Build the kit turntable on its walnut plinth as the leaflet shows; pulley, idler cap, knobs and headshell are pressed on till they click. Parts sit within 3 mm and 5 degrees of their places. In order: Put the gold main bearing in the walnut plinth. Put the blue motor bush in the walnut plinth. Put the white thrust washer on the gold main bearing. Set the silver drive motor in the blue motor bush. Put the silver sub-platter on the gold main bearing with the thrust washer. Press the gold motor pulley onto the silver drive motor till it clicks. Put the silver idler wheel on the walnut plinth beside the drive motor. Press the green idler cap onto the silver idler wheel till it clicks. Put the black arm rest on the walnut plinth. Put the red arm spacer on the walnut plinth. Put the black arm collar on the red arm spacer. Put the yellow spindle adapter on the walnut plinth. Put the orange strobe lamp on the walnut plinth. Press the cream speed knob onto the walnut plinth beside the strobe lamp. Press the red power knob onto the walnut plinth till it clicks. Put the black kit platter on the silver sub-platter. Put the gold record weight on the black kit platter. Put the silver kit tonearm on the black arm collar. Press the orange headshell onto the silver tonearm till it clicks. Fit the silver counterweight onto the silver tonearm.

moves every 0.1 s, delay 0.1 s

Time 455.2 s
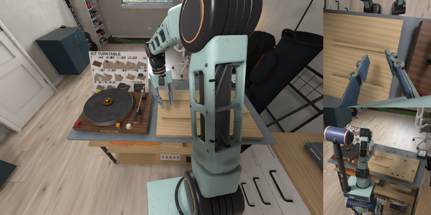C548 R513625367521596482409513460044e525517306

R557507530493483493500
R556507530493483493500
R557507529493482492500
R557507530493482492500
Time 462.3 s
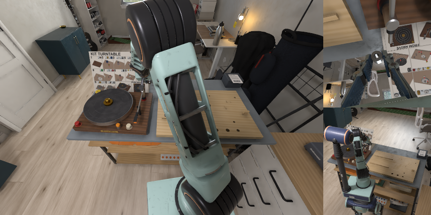C548 R480624416504575566400505500027e503521303

R483518501506504504500
R492518500504502502500
R498511500
hold
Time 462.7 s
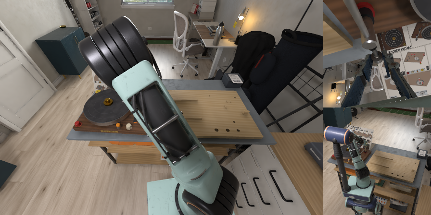C548 R473632416504570571400499506027e486528299

hold
hold
R500499499
R500498496
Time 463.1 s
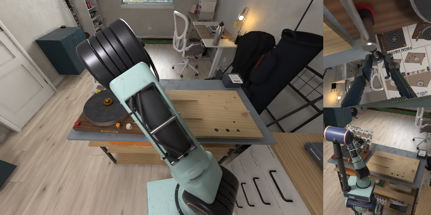C548 R473632416504570571400499507027e484529299

R500498495
R499499494
R499500494
R500499494
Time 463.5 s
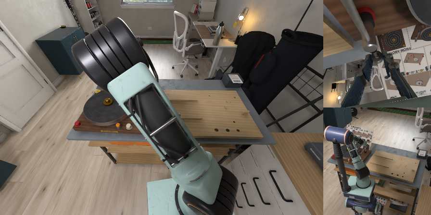C548 R473631414504570571400499506027e484528297

R500499495
R500500495
R500500494
R500500494
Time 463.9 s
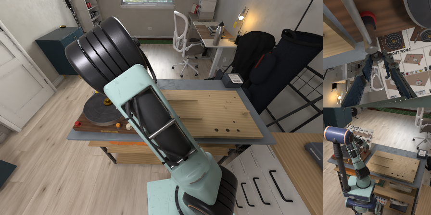C548 R473631412504570571400499507027e483528295

R499500494
R499500494
R500500494
R500500494
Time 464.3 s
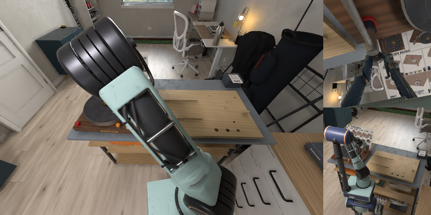C548 R472631409504570571400499506027e482527292

R500500495
R499500495
R499500494
R500500494
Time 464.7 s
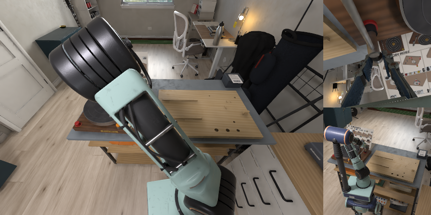C548 R472631407504570571400499506027e481527290

R500499494
R500499495
hold
hold
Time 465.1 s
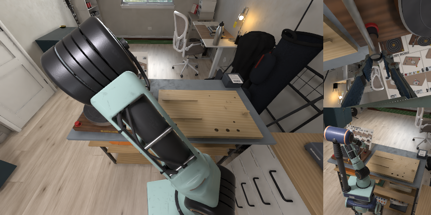C548 R472631404504570571400499507027e480527288

hold
hold
R500500500500500500515
R500500500500500500509
hold
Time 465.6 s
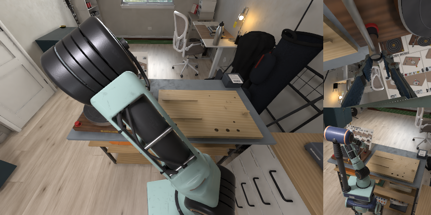C548 R472631404504570571400499507029e480527288

hold
R500497500
R500488500e516489501
R500476500e526482500
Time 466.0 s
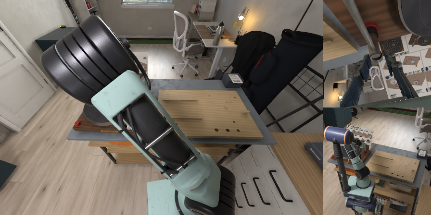C548 R472630404504570571400499507036e481526288

R501464500e532478497
R501459498498500500540
R503459493495500500540
R508464486490501500540
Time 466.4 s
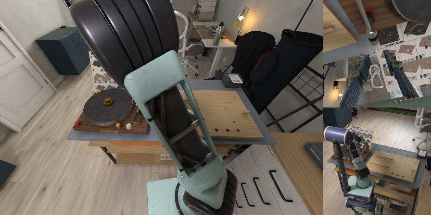C548 R473614404504572570400500507042e494517287

R511471477484501501540
R513479469479500502530
R514484466476499502500
R512486466476499502500
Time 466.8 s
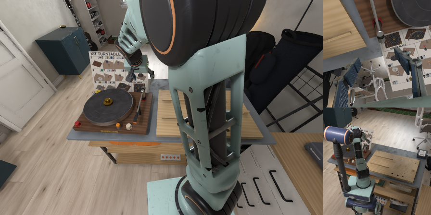C548 R478602393503587550400500507090e512510286

R511489469478500502500
R510491474482500501500
R507494481486500500500
R505497489491501500500
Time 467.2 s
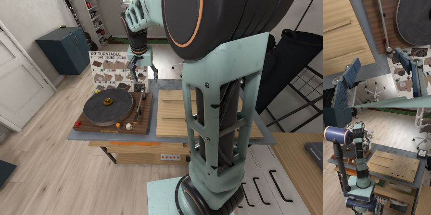C548 R482597380501597524400499506091e517509286

R502500495495501500500
hold
hold
hold
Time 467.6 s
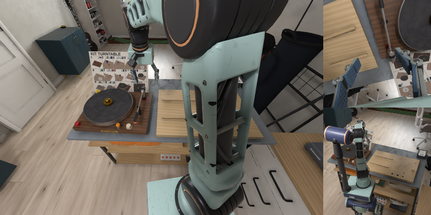C548 R483596378501598517400500507091e517510287

hold
hold
hold
hold
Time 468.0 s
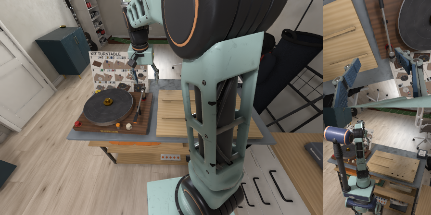C548 R483597378501598517400500507091e517510287

hold
hold
hold
hold
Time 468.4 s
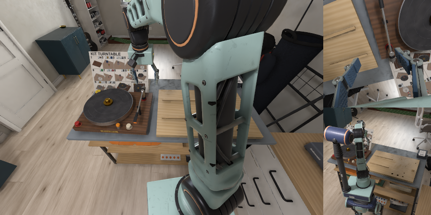C548 R483597378501598517400500507091e517510287

done
